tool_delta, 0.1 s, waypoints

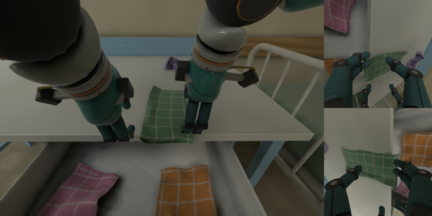R 61 192 276, -7 90 43, -4 42 -90, 71, tips 0 -45 146, 12 43 146, -12 43 146. L -76 187 243, 5 82 57, -4 -57 82, 35, tips 0 27 146, 12 -25 146, -12 -25 147. Base. Head 0 34. Camera 1058, 0 56 83, 100 0 0

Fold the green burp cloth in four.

R499513500506500500493t500504500i500497500m500496500 L492496501498500500499t500500500i500501500m500500500 B500501500
